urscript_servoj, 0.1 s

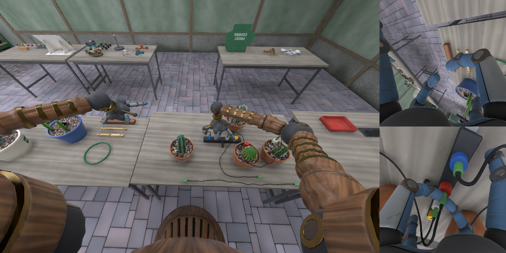R joints 35 67 -101 83 65 -91 78, 689 -210 68, -10 -22 -97, 90 -43 0, 7, tips 0 -13 162, 116 0 177, 0 14 162, -115 0 177. L joints 77 92 -103 125 49 -63 90, 683 436 309, 57 13 -81, -69 -48 -55, 25, tips 0 22 163, 144 0 159, 0 -23 163, -140 0 163. Torso joints 450. Base. Camera 112 5 889, 63 2 -77, 3 -100 0
servoj([0.6148, 1.1780, -1.7571, 1.4521, 1.1384, -1.5840, 1.3643]) # right
rq_move(245) # right
set_thumb([0.000, -0.013, 0.162]) # right
set_index([0.116, 0.000, 0.177]) # right
set_middle([0.000, 0.014, 0.162]) # right
set_ring([-0.115, 0.000, 0.177]) # right
servoj([1.3510, 1.5989, -1.8009, 2.1745, 0.8597, -1.1044, 1.5781]) # left
rq_move(222) # left
set_thumb([0.000, 0.022, 0.163]) # left
set_index([0.144, 0.000, 0.159]) # left
set_middle([0.000, -0.023, 0.163]) # left
set_ring([-0.140, 0.000, 0.163]) # left
set_torso([0.450])
set_base([0.000, 0.000, 0.0000])

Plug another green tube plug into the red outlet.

servoj([0.6097, 1.1692, -1.7699, 1.4331, 1.1330, -1.5660, 1.3578]) # right
rq_move(255) # right
set_thumb([0.000, 0.009, 0.141]) # right
set_middle([0.000, -0.020, 0.128]) # right
servoj([1.3481, 1.5997, -1.8000, 2.1717, 0.8623, -1.1049, 1.5772]) # left
rq_move(221) # left
set_index([0.146, 0.000, 0.157]) # left
set_ring([-0.145, 0.000, 0.158]) # left
set_torso([0.449])
set_base([0.000, 0.000, -0.0001])
